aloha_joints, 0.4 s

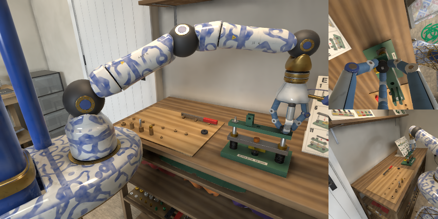R joints 17 62 -54 54 46 81 162, 541 -379 157, 0 0 -100, -77 64 0, 25, tips 0 -21 146, 16 10 146, -19 10 147. Torso joints 534. Base. Camera -104 -559 464, 59 72 -38, 76 -65 -6
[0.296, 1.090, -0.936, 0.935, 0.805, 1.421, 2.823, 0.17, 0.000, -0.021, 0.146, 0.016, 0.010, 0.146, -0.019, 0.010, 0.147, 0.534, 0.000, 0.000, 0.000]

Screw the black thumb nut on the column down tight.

[0.282, 1.103, -0.981, 0.937, 0.845, 1.435, 3.002, 0.08, 0.000, -0.018, 0.145, 0.012, 0.009, 0.144, -0.014, 0.007, 0.145, 0.534, 0.000, 0.000, 0.000]
